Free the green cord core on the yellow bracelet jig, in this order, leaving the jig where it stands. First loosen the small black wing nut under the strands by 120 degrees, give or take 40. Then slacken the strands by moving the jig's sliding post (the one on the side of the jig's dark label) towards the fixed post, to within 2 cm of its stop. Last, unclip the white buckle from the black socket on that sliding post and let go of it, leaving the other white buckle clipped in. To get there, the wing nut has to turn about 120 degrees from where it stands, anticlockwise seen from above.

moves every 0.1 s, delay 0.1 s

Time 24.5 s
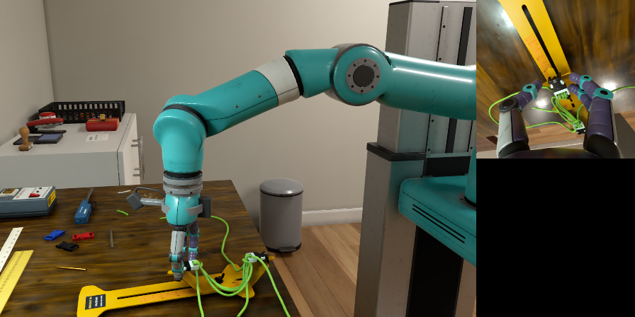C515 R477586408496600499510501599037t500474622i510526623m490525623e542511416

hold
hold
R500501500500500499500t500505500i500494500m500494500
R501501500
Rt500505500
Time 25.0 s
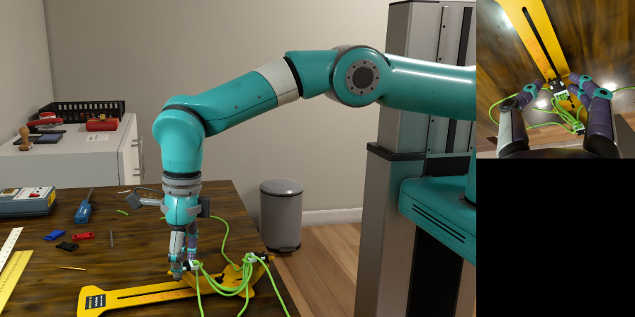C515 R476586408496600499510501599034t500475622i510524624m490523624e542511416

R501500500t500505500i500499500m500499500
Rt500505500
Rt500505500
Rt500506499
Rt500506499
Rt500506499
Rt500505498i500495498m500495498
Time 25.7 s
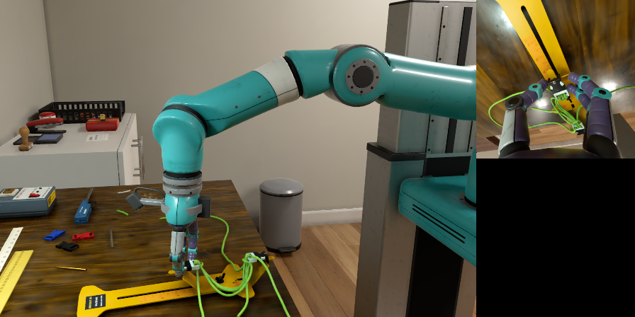C515 R477586408496600499510501599026t500483623i510524624m490523624e542511416

Rt500514494i500487496m500487496
Rt500523489i500479493m500480493
Rt500526486i500477492m500479492
Rm500480493
Rt500525487
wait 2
Rt500513495i500488497m500490497
Rt500500499i500499500m500499500
Rt500498500i500502500m500501500
Rt500497500i500503500m500503500
Rt500496500i500505500m500503500
R500499500t500496500i500505500m500503500
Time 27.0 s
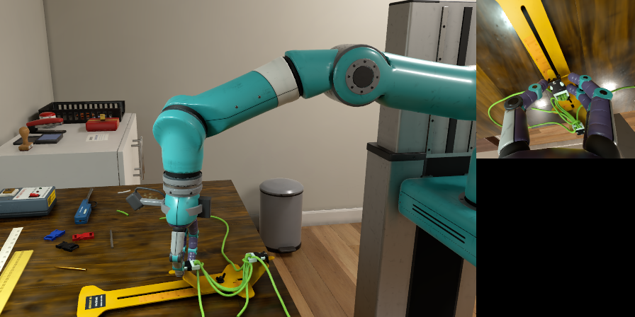C515 R477586408496600499510501599026t500482622i510524623m490522623e542511416

Rm500503500
Rt500495500i500499500m500501500
Ri500497500
R500499500i500496500m500499500
R500498500
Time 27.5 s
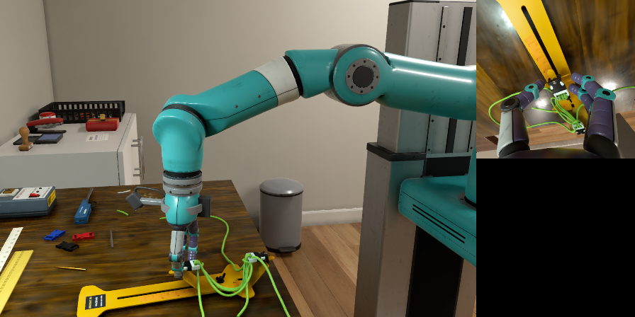C515 R477586408496600499510501599036t500476622i510528623m490525623e542511416

hold
R501499500501498500500
R502500500503495500500
R502500499503495500500
hold
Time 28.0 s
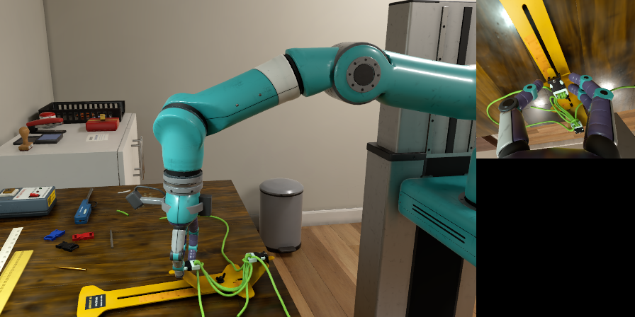C515 R477585408497600501507500600036t500475622i510525623m490525623e542510416

R500500500
hold
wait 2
Rt500505500i500495500m500495500
R500501501
Rt500505500i500495500m500495500
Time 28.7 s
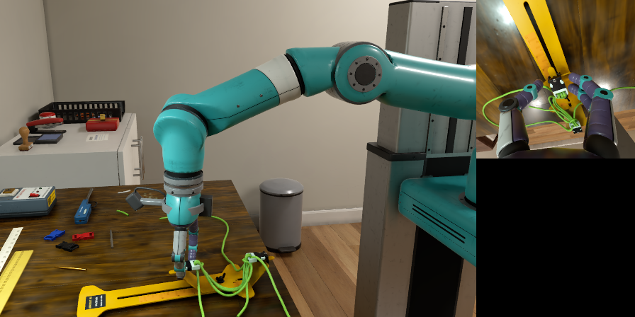C515 R477585408497600502505498600035t500475622i510525623m490524623e542510415

R500501500t500505500i500495500m500495500
Rt500501500i500495500m500499500
R500502500i500495500
Rt500500499i500495500m500500499
Ri500495500
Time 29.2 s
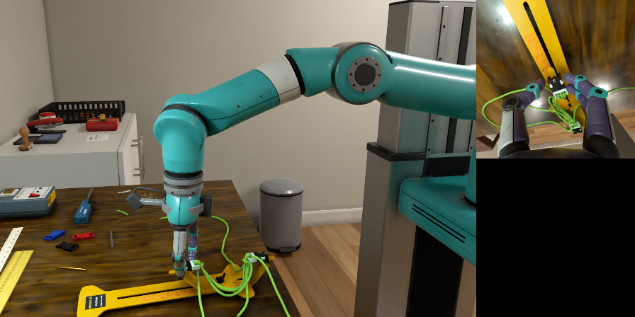C515 R477585408496600502505498600027t500478623i510517623m490522624e542510415

Ri500495500
Ri500495500
Ri500495500
Rt500500501i500495500
Ri500499500
Rt500510497i500493497m500493498
R500503499t500520493i500486494m500486496
Rt500526488i500481491m500480493
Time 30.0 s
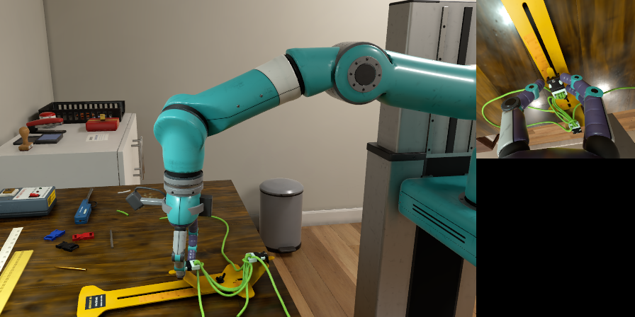C515 R477585409496600502505498600026t500477623i510513623m490521623e542510415

Rt500521490
Rt500521490i500480491m500480493
hold
Rt500520491
Rt500515494i500485494m500485495
R501501499t500505498i500495498m500495499
R501500499t500499500i500501500m500501500
Rt500498500i500502500m500502500
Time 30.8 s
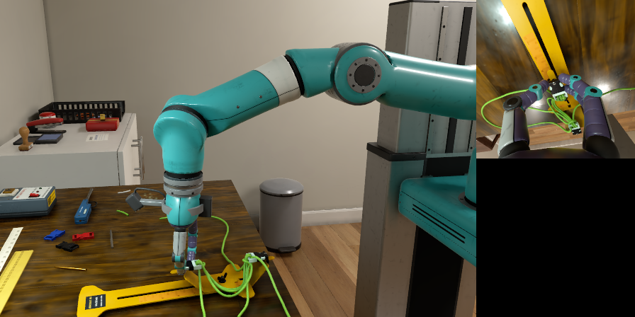C515 R477586409496600502504498600017t500483621i510511623m490519623e542510415

R500499499t500497500i500503500m500503500
Rt500496500i500504500m500504500
Rt500493501i500512500m500506500
Rt500495501
Rm500501500
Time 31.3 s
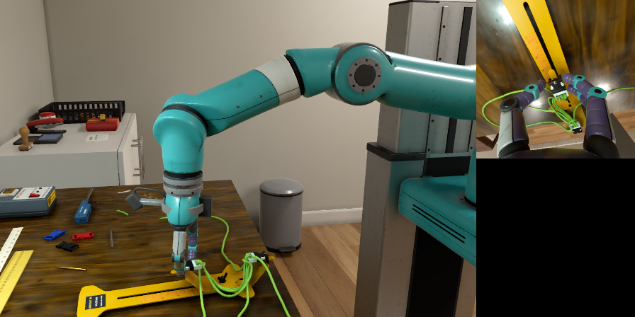C515 R477585408497600502505498600030t500477621i510519623m490525623e542510415

R502500500500502500500t500498501i500504500
R503500500501504500500
R503499500
R501499500500501500500
hold
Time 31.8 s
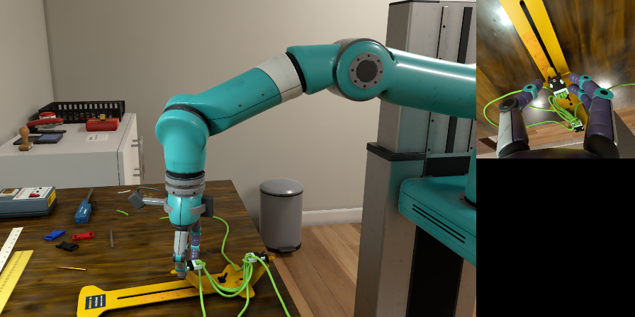C515 R478585408497600503508497600036t500474622i510525623m490525623e542509415

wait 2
R501501500t500505500i500495500m500495500
R501501500500501500500
R501500499t500505500
Rt500505500i500496500m500501500
Rt500500499i500496500
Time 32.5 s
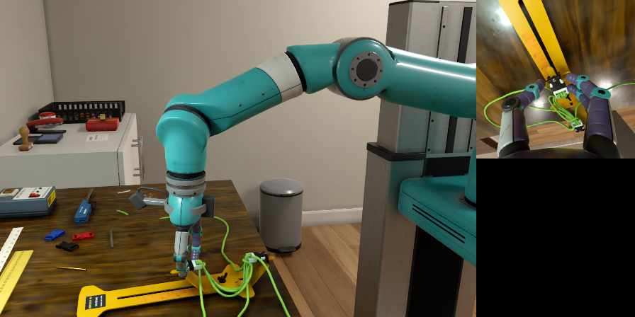C515 R478585408497600503509498600029t500478622i510521623m490523623e542508415

R500501500t500499500i500496500
Rt500499500i500496500
Ri500496500
Ri500496500
Ri500496500
Ri500496500
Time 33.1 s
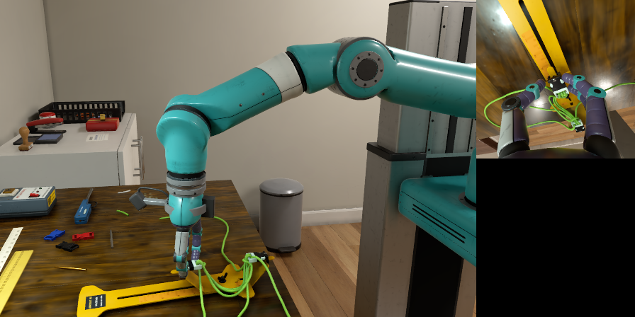C515 R478585408496600503509498600027t500478622i510515623m490524623e542508415

Rt500505498i500498499m500497499
Rt500515495i500491496m500489497
R500502500t500524490i500484493m500482495
Rt500526488i500481492m500480494
hold
Rt500521490i500482493m500482494
R500501500
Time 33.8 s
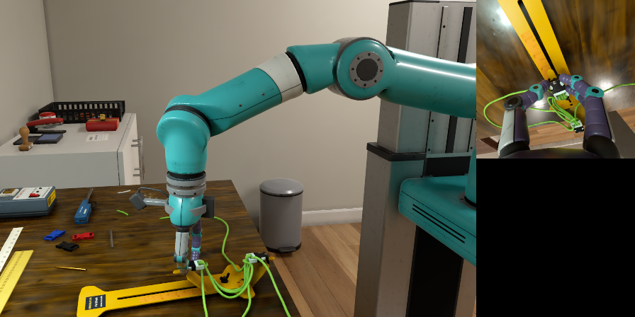C515 R478586408497600502509498600017t500485620i510512622m490520622e542509415

Ri500482492
hold
Rt500502500i500500499m500501500
Rt500488504i500509499m500512500
Rt500484504i500507498
Rt500482504i500507498m500511499
Rt500497501i500510499m500503500
Rt500506498i500504501m500498500
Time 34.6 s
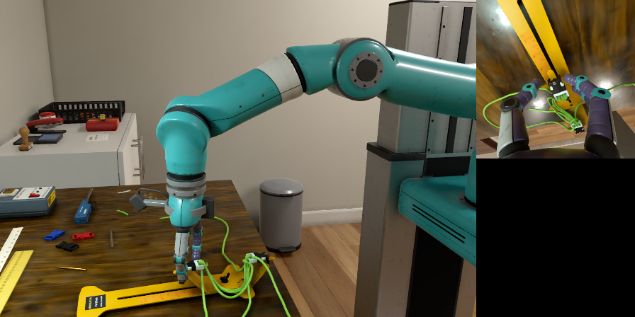C515 R478586408497600503509498600041t500469625i510519620m490531622e542509415

Rt500510498i500501503m500496501
Rt500508498i500497503
hold
Ri500495501
Ri500493500
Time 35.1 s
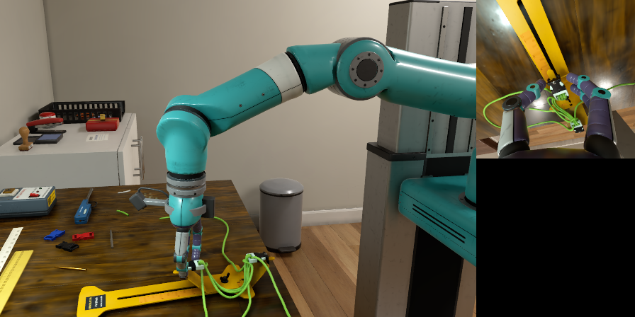C515 R478586409496600503509498600031t500479623i510521623m490528623e542509415

Ri500491500
Ri500490499
Ri500489498
R502501498i500489497
R504501498500499500500i500490496
R504501498500498500500t500501499i500492496
R503500500i500502498
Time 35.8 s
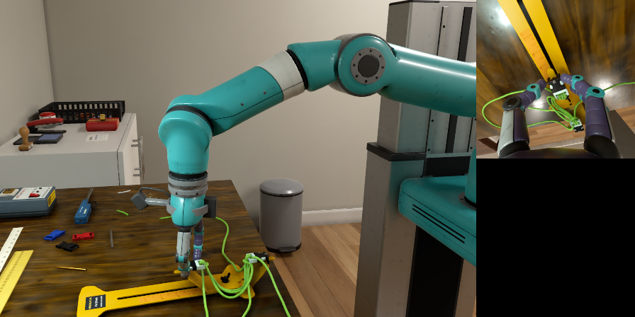C515 R479586409496600503509497600027t500480622i510513622m490528623e543507415

R502500500i500507500
Ri500513501
Rt500502499i500509502
Rt500502500i500503502
Ri500498501
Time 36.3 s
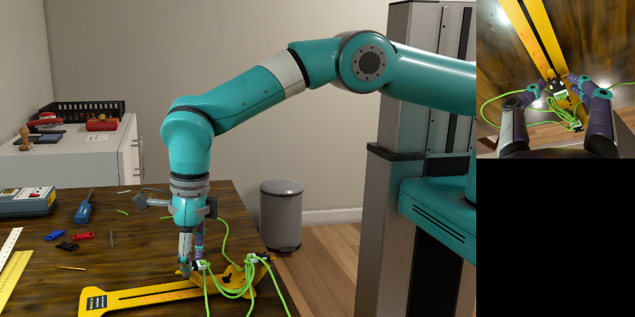C515 R479586408496600503508497600031t500480622i510523623m490528623e543506415

Rt500503500i500496500
Rt500503501i500496500
Ri500494499
Ri500492499
R500499500499500499500t500502499i500491499
R501499500498500499500t500502497i500492499
R502499500497500499500t500501496i500500501
R502499500497501499500t500500496i500505501
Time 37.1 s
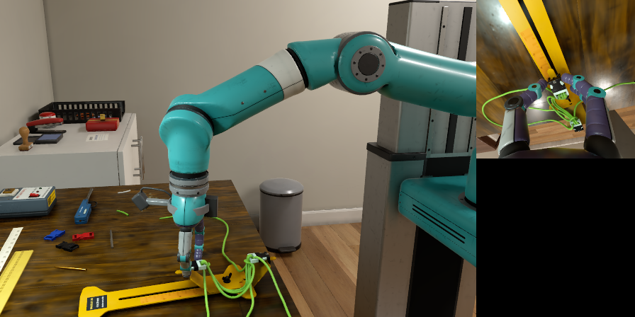C515 R479585408497600502508499600026t500481623i510514622m490528623e543506415

Rt500498499i500510501
Rt500498502i500508500
Ri500508500
hold
Ri500499500
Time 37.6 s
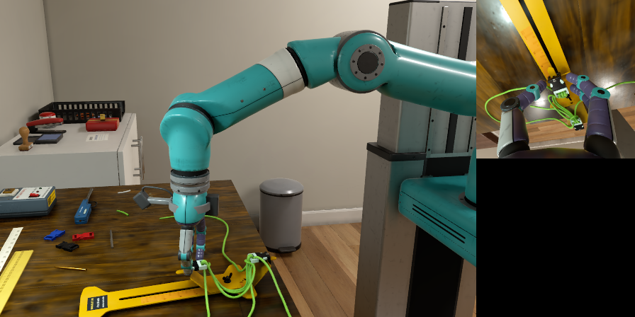C515 R480585408498600499509501600031t500480621i510522623m490528623e543506416

Ri500496500
hold
Ri500497500
R501500499t500503500i500496500m500496500
R502500499500499500500t500504500i500495500m500495500
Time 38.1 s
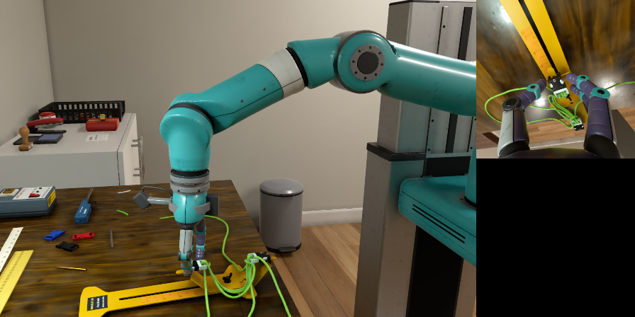C515 R480585408498600499509501600030t500480622i510521623m490528623e543506416

R502501500500498500500t500504500i500495500
Rt500504500i500495500m500495500
R501501500500499500500t500504500i500495500m500501500
Rt500504500i500495500m500501500
Rt500499500i500498500
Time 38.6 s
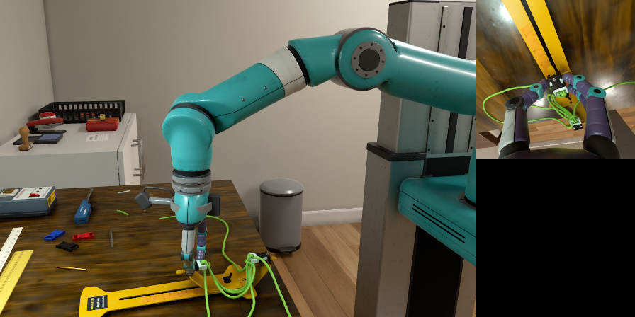C515 R481585408498600499507501600021t500484622i510516623m490523623e543505416

Rt500503499i500497499m500496500
R500501500t500507497i500494498m500492499
Rt500510496i500492497m500490498
Rm500492498
Rt500509497i500492498m500491498
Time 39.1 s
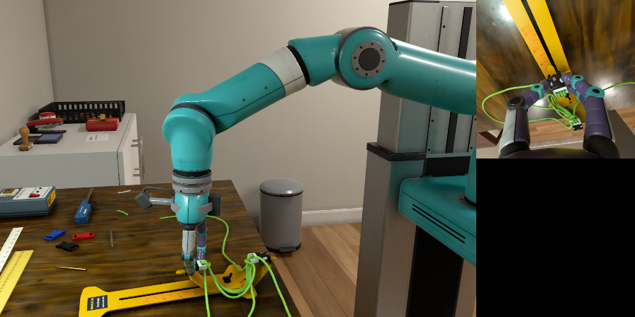C515 R481585408498600499506501600017t500486622i510514623m490523623e543505416

Ri500493498
hold
hold
hold
Rt500514494i500489496m500486496
R500501499t500521488i500482492m500480493
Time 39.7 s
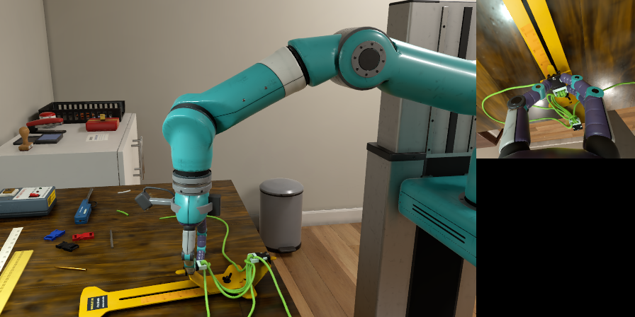C515 R481585408498600499506501600016t500488621i510513623m490522623e543505416

Rt500521488m500479493
Rt500521488i500481491m500478492
R500501500t500518490
Rt500514492i500484493m500482493
Rt500515492
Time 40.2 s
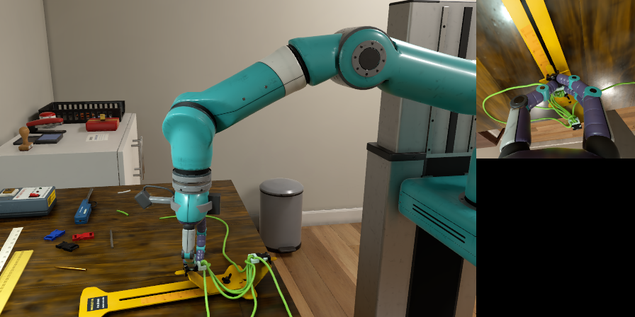C515 R481585408497600499506501600004t500495618i510508621m490518622e543505416

R500505499
hold
hold
hold
Rt500504497i500499500m500499500
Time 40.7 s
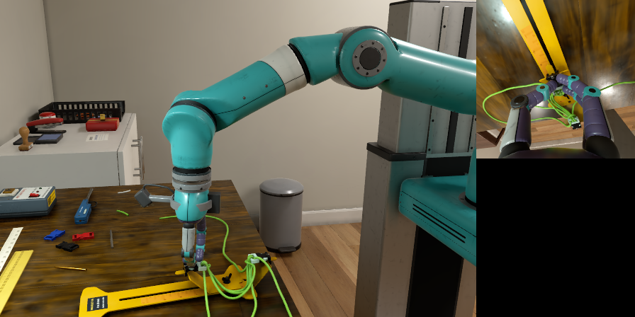C515 R480584408497600500506501600003t500495619i510508621m490516621e543505416

Rt500492500i500499500
Rt500488500
Rt500488500i500499500m500499500
Rt500488501
Rt500494502m500498500
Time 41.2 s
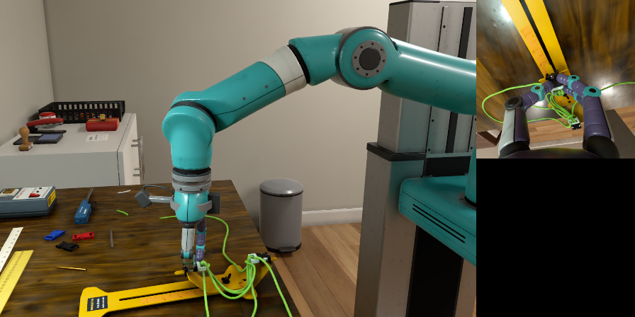C515 R480585409497600500506501600011t500487618i510508622m490517621e543505416

hold
hold
Rt500510500
hold
Rt500515497
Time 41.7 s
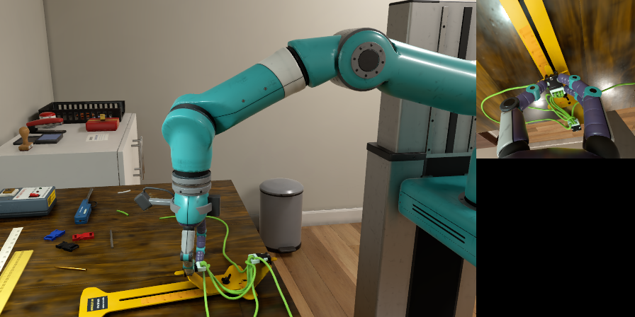C515 R480586409498600499506501600018t500481619i510510622m490518622e543505416

Rt500517495
Rt500519493i500496499
Rt500520491
hold
hold
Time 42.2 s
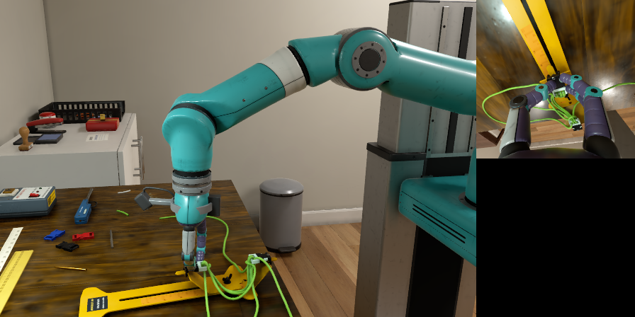C515 R481585408497600499506501600008t500494618i510512623m490521622e543505416

R500503501502500500500
R500504501504500501500
R500504501504500501500
R500504502503500501500
R500505502502500500500
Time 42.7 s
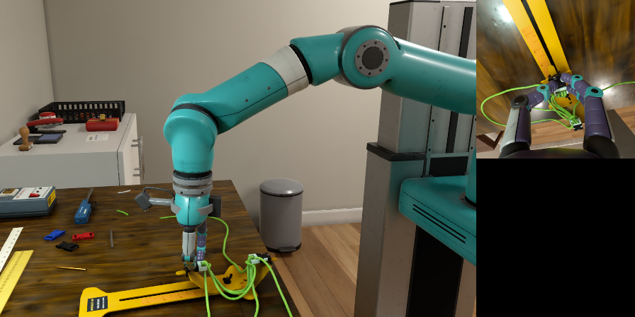C515 R481585407496600502506498600008t500496618i510514624m490522623e544505415

Rt500491501
Rt500487502
Rt500485502
Rt500485503
Rt500490503i499497499m500497499
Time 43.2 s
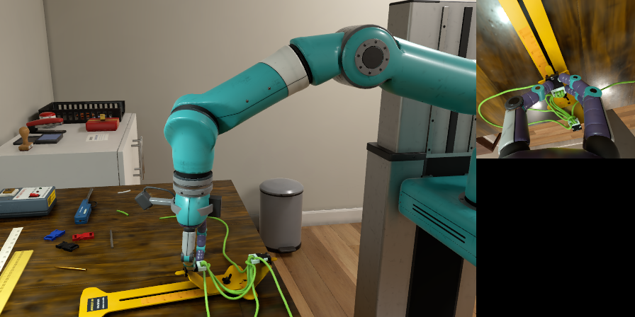C515 R481585408496600504507497600012t500488618i510511623m490519622e544504415

R501504499t500496504i499499500
R501502498t500504501i499499500m500498500
R501499498t500505498i500500501m500499500
R500499499t500503497i500501500m500501500
R500499499t500500497i500502499m500501499
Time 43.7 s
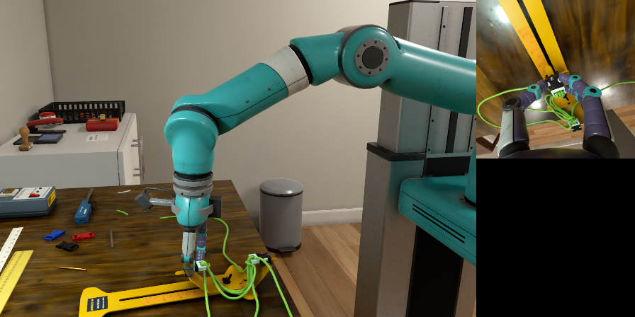C515 R481585408496600504506496600019t500482620i510511623m490520623e544504414

R501499500t500498499i500503499m500503500
Rt500494501i500506499m500504500
Rt500494503i500513500m500505501
Rt500495503m500503500
R499500500499500500500t500496502i500508500m500501500
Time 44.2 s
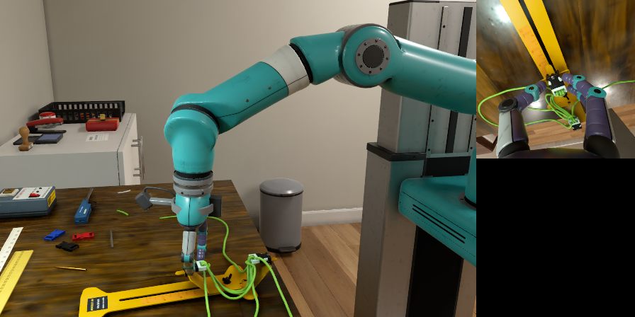C515 R481585408496600504506496600027t500479619i510517623m490524623e544504414

R498500499497499499500t500497502i500503500
R498500498495498499500
R499501499497499499500
hold
R500501500
